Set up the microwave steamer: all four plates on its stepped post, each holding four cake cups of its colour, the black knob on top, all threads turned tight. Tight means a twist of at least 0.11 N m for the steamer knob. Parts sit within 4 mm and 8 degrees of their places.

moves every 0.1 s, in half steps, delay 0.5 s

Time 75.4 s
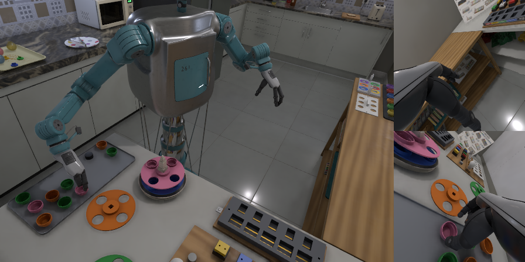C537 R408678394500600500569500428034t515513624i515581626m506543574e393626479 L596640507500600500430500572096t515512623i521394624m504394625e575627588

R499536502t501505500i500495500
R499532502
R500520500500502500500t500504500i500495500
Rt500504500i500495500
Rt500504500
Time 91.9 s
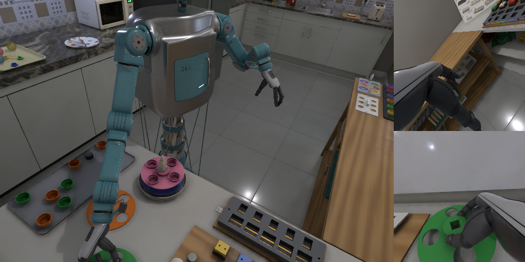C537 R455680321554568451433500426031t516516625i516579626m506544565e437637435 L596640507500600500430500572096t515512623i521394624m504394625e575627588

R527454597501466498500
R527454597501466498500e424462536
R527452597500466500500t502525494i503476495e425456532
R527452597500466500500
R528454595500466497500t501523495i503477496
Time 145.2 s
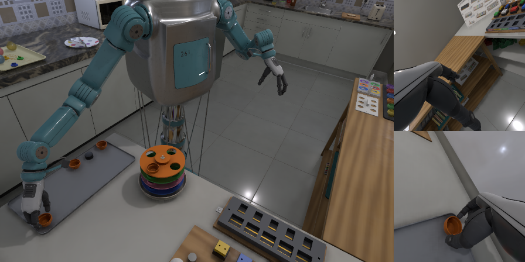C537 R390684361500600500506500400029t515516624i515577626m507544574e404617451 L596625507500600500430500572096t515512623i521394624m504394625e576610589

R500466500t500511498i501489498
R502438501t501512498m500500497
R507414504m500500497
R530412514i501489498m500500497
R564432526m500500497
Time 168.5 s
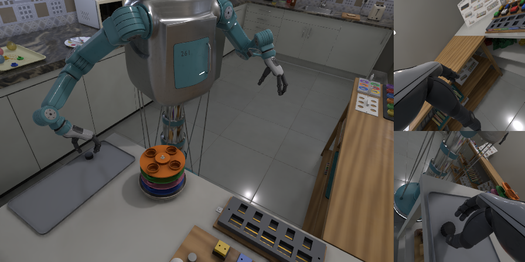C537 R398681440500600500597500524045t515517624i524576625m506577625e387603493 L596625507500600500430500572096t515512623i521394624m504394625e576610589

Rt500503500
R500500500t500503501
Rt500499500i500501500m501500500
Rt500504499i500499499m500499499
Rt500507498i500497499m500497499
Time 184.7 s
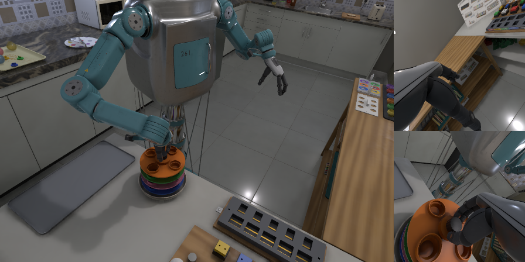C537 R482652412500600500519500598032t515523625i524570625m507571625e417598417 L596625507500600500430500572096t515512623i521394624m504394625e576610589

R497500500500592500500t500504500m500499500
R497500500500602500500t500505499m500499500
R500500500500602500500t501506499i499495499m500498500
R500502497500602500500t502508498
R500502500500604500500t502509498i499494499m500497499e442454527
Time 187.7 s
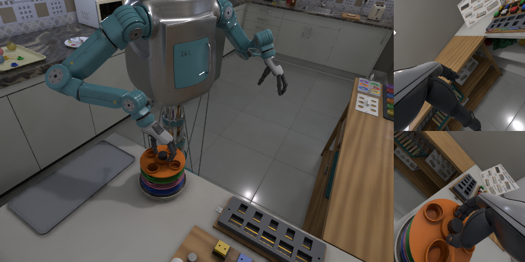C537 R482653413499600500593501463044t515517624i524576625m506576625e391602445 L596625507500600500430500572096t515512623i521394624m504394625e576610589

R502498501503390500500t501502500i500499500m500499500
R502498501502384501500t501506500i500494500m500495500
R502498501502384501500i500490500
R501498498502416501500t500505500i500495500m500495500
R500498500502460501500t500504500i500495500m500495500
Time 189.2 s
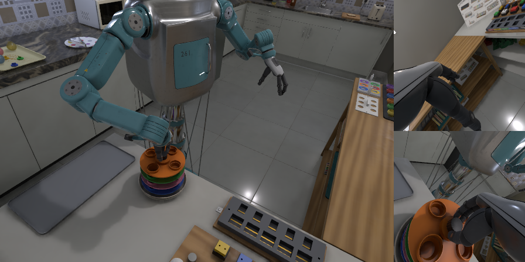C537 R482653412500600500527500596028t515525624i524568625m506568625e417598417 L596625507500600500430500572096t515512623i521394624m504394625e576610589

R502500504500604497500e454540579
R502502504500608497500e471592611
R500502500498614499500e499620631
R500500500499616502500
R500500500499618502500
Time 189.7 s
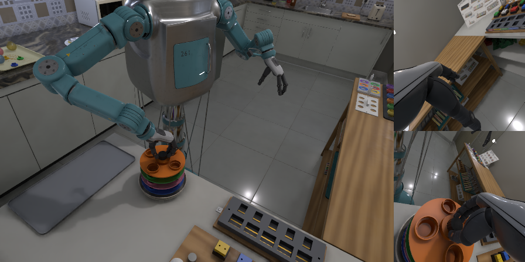C537 R482653412498600500595502531027t515526624i524569625m506568625e397587424 L596625507500600500430500572096t515512623i521394624m504394625e576610589

R501502498499618502500
R501500498497618500500
R501500498499616502500t502508499i500496499m500498500
R503502500499616502500t500503500i500499500m500499500e639558552
R503500500499606502500t499500500i500501500m500501500e621536516
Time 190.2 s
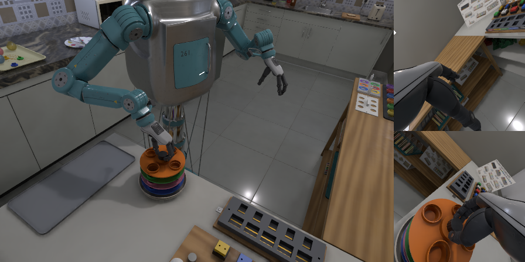C537 R482653412500600501579501439027t514525624i523567625m506567624e393607450 L596625507500600500430500572096t515512623i521394624m504394625e576610589

R503500500499534502500t500499500i500502500m500502500
R503502500502448501500t501499500i500502500m500503500
R498502499502398501500t501498500i500503500m500503500
R497500500500384500500t500496500i500506500m500505500
R502500501500382500500t500493500i500507500m500506500
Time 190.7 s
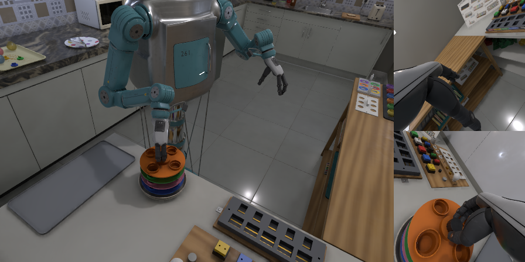C537 R482653412500600500487500401028t514524624i524567625m506567625e423630472 L596625507500600500430500572096t515512623i521394624m504394625e576610589

R503500503501382498500t500496500
R500500500501384498500i500503500m500503501
R500498500503384497500
R500498500503388497500e477366370
R500500497503396500500m500501500
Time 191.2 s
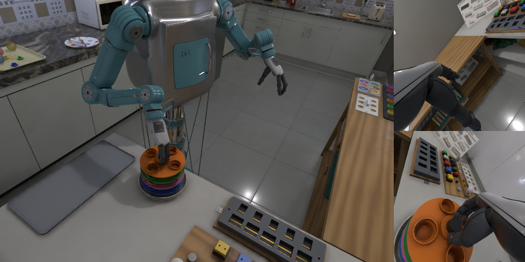C537 R481653412499600500543500410037t515520624i524572625m506572625e410624465 L596625507500600500430500572096t515512623i521394624m504394625e576610589

R499500494500402500500e531444422
R498498493500402500500
R500498500501396498500
R502498501503390497500
R502500501503386500500t500505500i500496500m500495500
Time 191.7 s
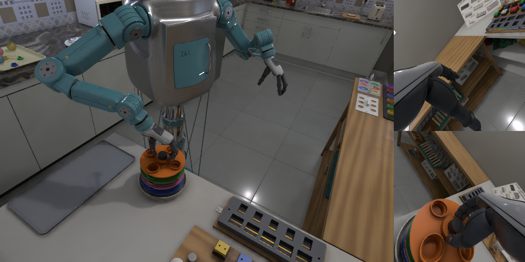C537 R482653413499600500599501489044t515517624i524577625m506576626e390593436 L596625507500600500430500572096t515512623i521394624m504394625e576610589

R502500501502384501500i500495500m500490500
R501498498502400501500t500505500i500495500m500495500
R501498498502442501500t500504500i500495500m500495500
R500500500499480502500t500504500i500495500m500497500
Rt500504500
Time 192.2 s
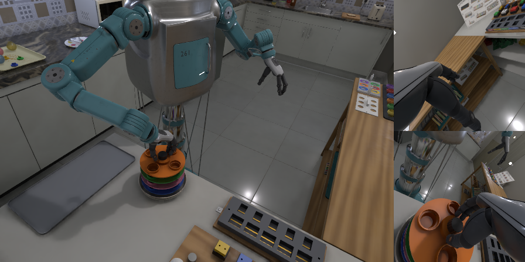C537 R482653412501600500569500573045t515517624i524577625m506577625e402592422 L596625507500600500430500572096t515512623i521394624m504394625e576610589

Rt500501500i500499500m500499500
R498500499499504502500t501505499i500498499m500498499
R498500499500538500500t501509498i499496499m500496498
R498500499500582500500t501510498m500495498
R497500500500608500500t501510498i499494499m500494498
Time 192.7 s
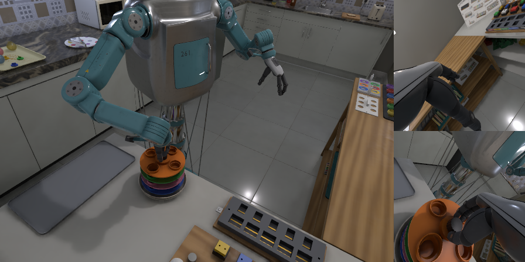C537 R482653412501600500518500598030t515524624i524569625m506568626e418599417 L596625507500600500430500572096t515512623i521394624m504394625e576610589

R498500499500616500500
R498500499500616500500m500494498
R500500500500612500500t502509498e433460538
R502500504501608498500e449520569
R502500504500610497500e465572600
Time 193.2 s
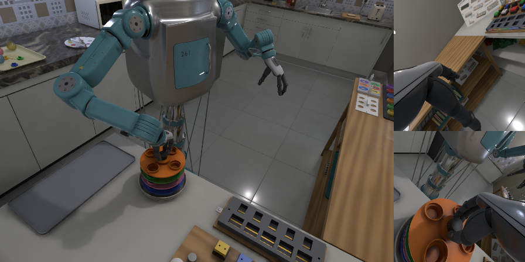C537 R482653412500600500553500585027t515526624i524568625m507568625e412597419 L596625507500600500430500572096t515512623i521394624m504394625e576610589

R500500503498612499500
R500500500498616499500e523620630
R500500500498618499500
R500500500499618502500
R501500498499618502500
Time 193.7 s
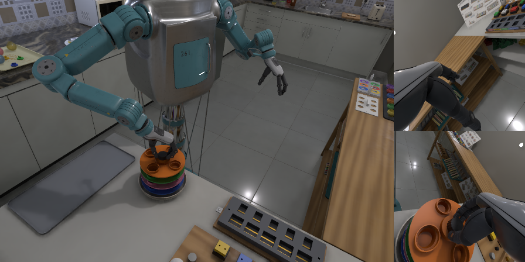C537 R482653412499600501600501501026t514525624i524567625m507567625e393589429 L596625507500600500430500572096t515512623i521394624m504394625e576610589

R503500500499618502500m499495499
R503500500499618502500t501505499i500498500m500498500e636564555
R503500500499616502500t500501500i500501500m500501500e629542523
R503498500499560502500t500499500m501502500
R503500500500472500500t500499500i500502500m500502500
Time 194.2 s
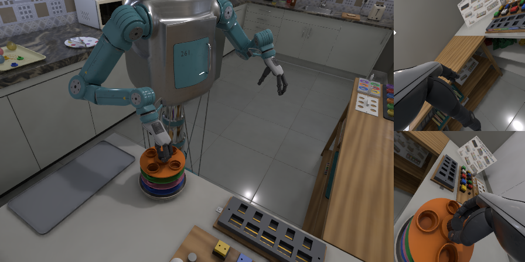C537 R481653412500600501553501415026t515525624i524567625m507566625e401617460 L596625507500600500430500572096t515512623i521394624m504394625e576610589

R500500500500408500500t501498500i500503500m500502500
R497498500500386500500t501497500i500504500m500503500
R500498500500382500500t500493500i500508500m500508500
R502498501501382498500t500495500
R502498501503384497500
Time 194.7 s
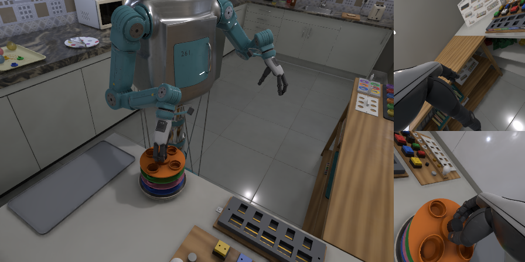C537 R482653412500600501479501402030t514523624i524568625m507568625e429631472 L596625507500600500430500572096t515512623i521394624m504394625e576610589

R500498500503384497500
R500498500501388498500
R501498498501394498500e499380381
R498498496501400498500e527426411
R498500493501402498500
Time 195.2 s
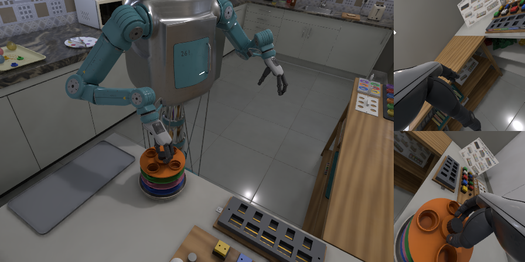C537 R482653412499600500572501430044t515517624i524576625m507576625e399615457 L596625507500600500430500572096t515512623i521394624m504394625e576610589

R500500497501398498500
R502498501503392497500
R502498501503386500500t501504500i500497500m500497500
R502498501503384500500t501506500i500492500m500495500
R503498500502392501500i500495500m500495500
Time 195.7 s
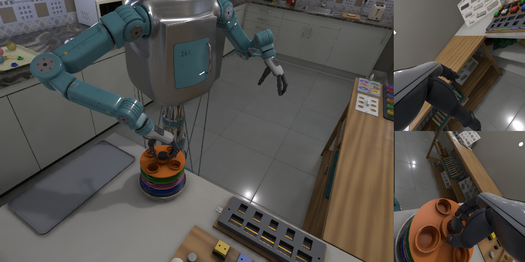C537 R482653412499600499598502518045t515517624i524577625m507577625e393586428 L596625507500600500430500572096t515512623i521394624m504394625e576610589

R502498501500430500500t500505500i500495500m500495500
R500500500499472502500t500504500i500496500m500495500
R497502500500494503500t500504500i500496500m500495500
Rt500502500i500499500m500499500
Rt501506499i499498499m500498499
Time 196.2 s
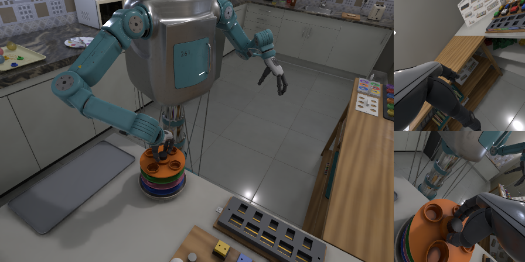C537 R482653412501600500540499592037t515521624i524572625m507573625e410596419 L596625507500600500430500572096t515512623i521394624m504394625e576610589

R500500500500522500500t501510498i499496499m500496498
R500500500498560499500
R500502500499588502500t501511498i500494499m500494499
R500500500500598500500
R500500500500602500500
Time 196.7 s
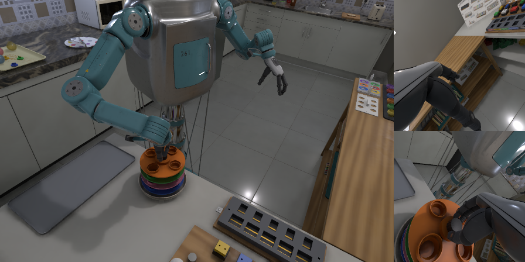C537 R482653412500600501519499598029t515524625i524569626m507569626e418599417 L596625507500600500430500572096t515512623i521394624m504394625e576610589

R498502499500602500500
R498502499500600500500t501509498m499496498e441450524
R502502501498596499500t501508498i499496499e452490543
R502502501498594499500t501506498e463538568
R502502501500598497500m500498499
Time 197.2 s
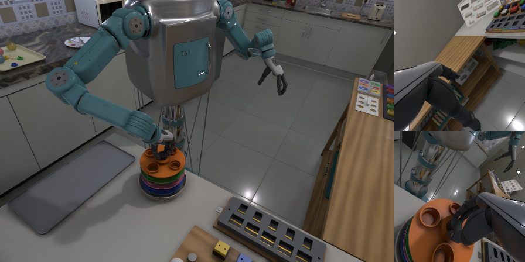C537 R482653412499600500573501568027t515526624i524568625m507568625e405594421 L596625507500600500430500572096t515512623i521394624m504394625e576610589

R500502500498600499500t502511497i499496499m500497499e500608611
R500500500499602502500
R500500500499602502500t502512498i499495499m500496499
R501502498499602502500t502511498
R501500498499594502500
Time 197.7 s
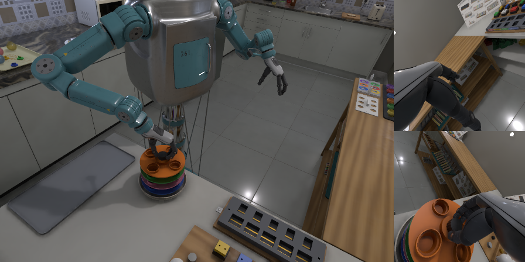C537 R482653412499600500599501488027t515525624i524567625m506567625e391588431 L596625507500600500430500572096t515512623i521394624m504394625e576610589

R503500500499578502500t501511498
R503500500499562502500
R503500500500556500500
R503502500500556500500
R501502498499556502500
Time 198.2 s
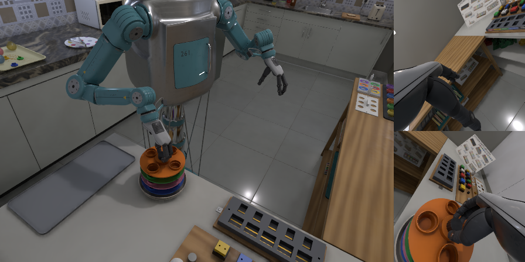C537 R482653412500600501552501415027t515525624i524567625m506567625e400616458 L596625507500600500430500572096t515512623i521394624m504394625e576610589

R503500500499554502500t501507499i500497500m500498500
R503500500500554503500t500501500i500499500m500499500
R503500500502546501500t500499500i500501500m500501500
Rt500499500i500502500m500502500
R502502501499508502500t501498500i500503500m500503500
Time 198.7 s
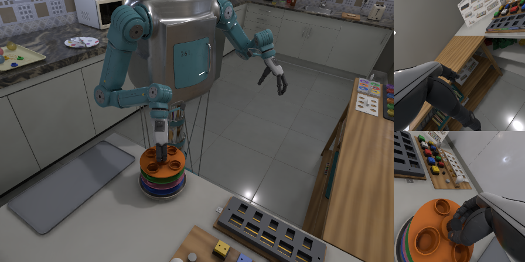C537 R482653412501600500499500400027t515525624i524567625m506567625e419629470 L596625507500600500430500572096t515512623i521394624m504394625e576610589

Rt501498500i500503500m500503500
R500500500500500500500t501493500i500507500m500507500
Rt501494500
Ri500505500m500505500
hold
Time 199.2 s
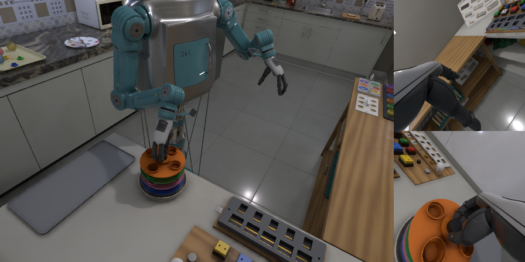C537 R482653412500600500465500406031t514523625i524568625m506569625e434632474 L596625507500600500430500572096t515512623i521394624m504394625e576610589

hold
hold
R499498502500494500500
R497500500500458500500e445488486
R498500499500416500500
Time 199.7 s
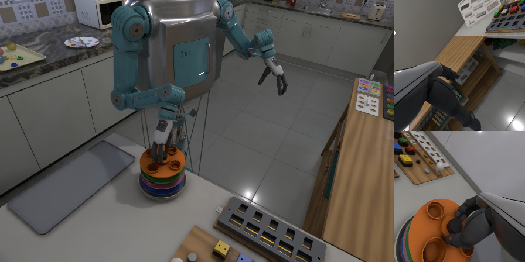C537 R482653412500600500465500407045t515517625i524576625m506577625e434633474 L596625507500600500430500572096t515512623i521394624m504394625e576610589

R497500500500392500500
R499500502501384498500e359430436
R502500501501382498500
R502500501501382498500
R500498500501384498500
R500498500501384498500
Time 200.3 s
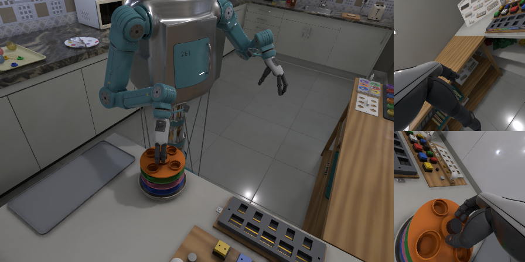C537 R482653412499600500503500400045t515516625i524576625m506577625e424630471 L596625507500600500430500572096t515512623i521394624m504394625e576610589

R500498500503392497500
R501498498504402498500
R499498494503408500500
R498498493500408500500
R498498496501404498500
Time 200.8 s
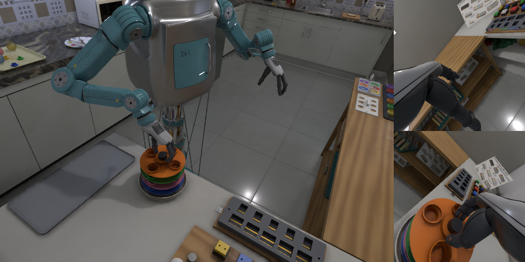C537 R482653413499600499588501452045t515516625i524576625m506577625e393606449 L596625507500600500430500572096t515512623i521394624m504394625e576610589

R500498500503396497500
R502500501501388498500t500505500i500497500m500497500
R502500501500384500500t500507500i500495500m500495500
R502500501502390501500i500495500
R501498498500430503500t500505500i500495500m500495500
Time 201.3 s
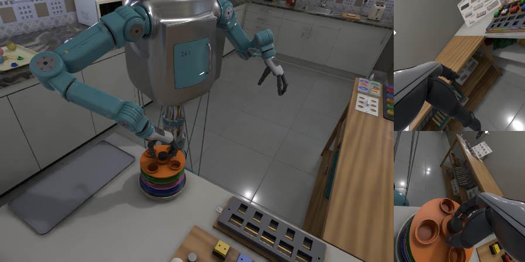C537 R481653412499600500593501537045t515516625i524576625m506577625e395584424 L596625507500600500430500572096t515512623i521394624m504394625e576610589

R500500497499472502500t500505500i500495500m500495500
Rt500500499i500498500m500498500
Rt500504499i499498500m500499500
Rt500508498i499497499m500498499
R500500500t501511498i499495499m500496499
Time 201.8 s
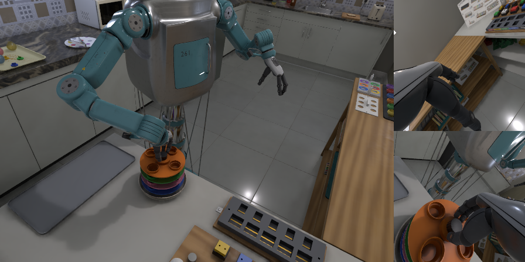C537 R482653413501600501524499597034t515522625i524572625m506572625e414597417 L596625507500600500430500572096t515512623i521394624m504394625e576610589

Rm500496498
R499500502500512500500t500508499m500496499
R499500502500534500500
R500500500500552500500
R500500500500558500500t502509498m500496499
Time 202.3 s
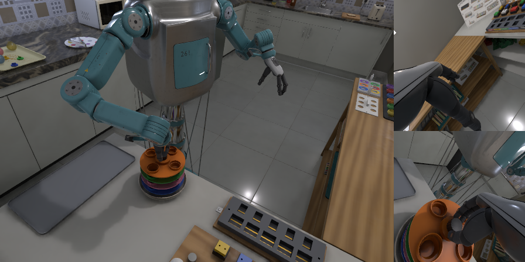C537 R482653412500600500518500598028t515526624i524568625m506569625e418598416 L596625507500600500430500572096t515512623i521394624m504394625e576610589

R500500500500558500500
R500500500500558500500t503510498i499496499
R500500500500558500500i499495499m500495499
R500500500500558500500
R500500500501556498500t504510498
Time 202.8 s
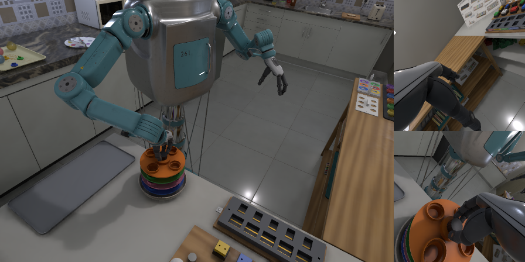C537 R481653412500600500543500590027t514526624i524568625m506569625e413596418 L596625507500600500430500572096t515512623i521394624m504394625e576610589

R501502498500558500500
R500500500500492500500t505509498i499496499m500495498
hold
hold
hold
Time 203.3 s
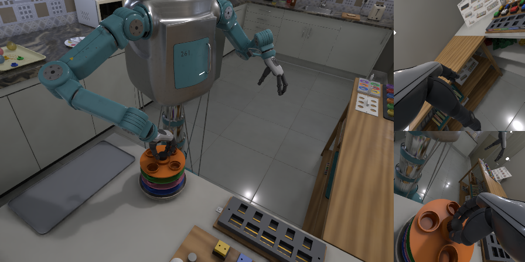C537 R481653413499600500582501557027t513527624i524567625m506569625e401590422 L596625507500600500430500572096t515512623i521394624m504394625e576610589

hold
Rt502511497i499494498m500495498
R500502500500510500500t502513497i499493498m500494498
R500504500500520500500
R500504500500526500500t503513497
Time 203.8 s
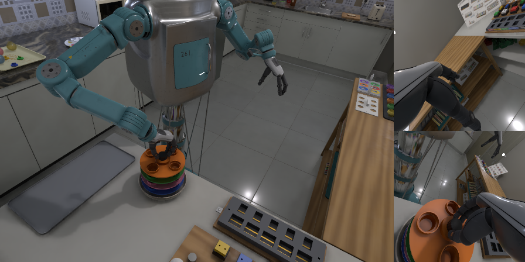C537 R481653412499600500583500556027t516527624i524568625m506568625e400588422 L596625507500600500430500572096t515512623i521394624m504394625e576610589

R500504500500526500500
R500504500500526500500
R501504498500526500500
R501504498500520500500
R500500500500496500500t508513497
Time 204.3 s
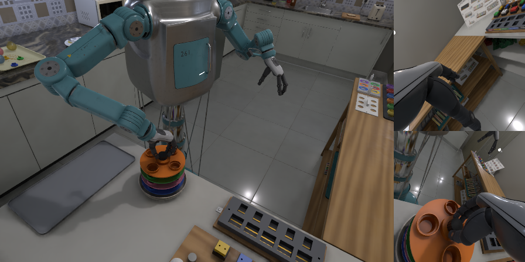C537 R481653413499600500588500548026t514527624i524567625m506568625e398587422 L596625507500600500430500572096t515512623i521394624m504394625e576610589

R500500500500490500500
hold
hold
hold
Rt506511497i499495499m499495498
